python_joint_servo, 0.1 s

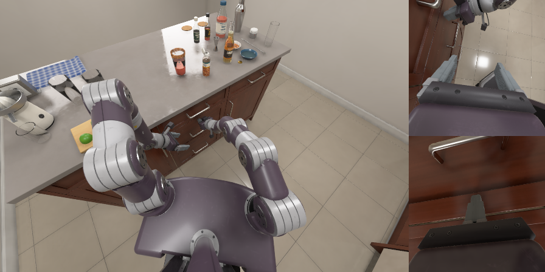R joints -23 75 31 42 -42 -27 26, 621 124 703, 58 58 -58, -71 70 0, 0. L joints 26 11 55 113 107 42 3, 370 183 831, 47 -48 -74, -70 -71 2, 86. Torso joints 656. Camera 10 10 1516, 51 7 -86, 13 -99 0
right.servo_j([-0.401, 1.305, 0.543, 0.737, -0.741, -0.479, 0.449])
right.gripper.move(0.000)
left.servo_j([0.456, 0.185, 0.964, 1.974, 1.868, 0.727, 0.047])
left.gripper.move(0.086)
torso.move(0.656)

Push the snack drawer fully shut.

right.servo_j([-0.407, 1.341, 0.504, 0.716, -0.764, -0.460, 0.480])
left.servo_j([0.456, 0.191, 0.961, 1.970, 1.864, 0.726, 0.052])
